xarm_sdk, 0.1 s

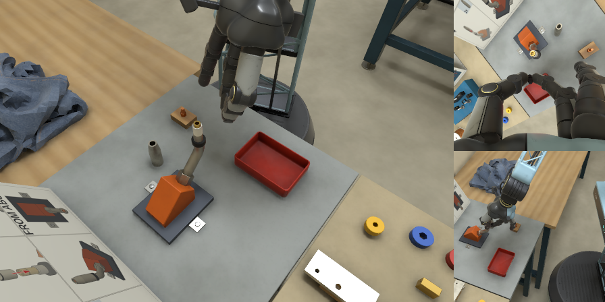R 659 99 201, 36 -13 -92, -86 -42 -28, 4, tips 0 -14 175, 30 95 177, 0 14 177, -30 94 177. Camera 1002 202 564, -57 -18 -80, -31 95 1
arm.set_servo_cartesian([659.2, 98.9, 200.8, -163.2, -15.2, -68.4])
arm.set_gripper_position(24)
arm.move_thumb(0.0, -13.7, 174.5)
arm.move_index(30.3, 94.9, 176.6)
arm.move_middle(0.0, 13.8, 176.9)
arm.move_ring(-30.3, 94.3, 176.7)

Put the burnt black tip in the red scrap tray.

arm.set_servo_cartesian([648.6, 115.8, 178.6, -164.0, -24.0, -54.8])
arm.set_gripper_position(0)
arm.move_thumb(0.0, 19.9, 154.3)
arm.move_index(30.3, 94.6, 176.8)
arm.move_middle(0.0, -36.2, 140.9)
arm.move_ring(-30.3, 94.2, 176.8)
